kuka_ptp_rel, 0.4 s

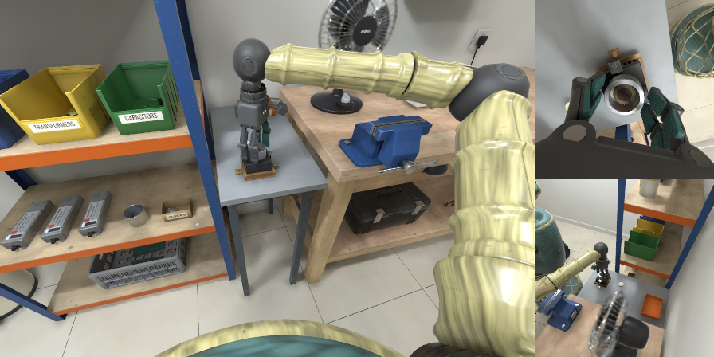R joints 109 43 86 112 106 93 -165, 661 -111 81, 1 0 -100, -81 59 0, 69. Torso joints 415. Base. Camera 131 -20 450, 72 -17 -67, -23 -97 0

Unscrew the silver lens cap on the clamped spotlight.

PTP_REL {A1 2.92, A2 -0.25, A3 -3.65, A4 -0.11, A5 1.54, A6 -2.01, A7 40.29}
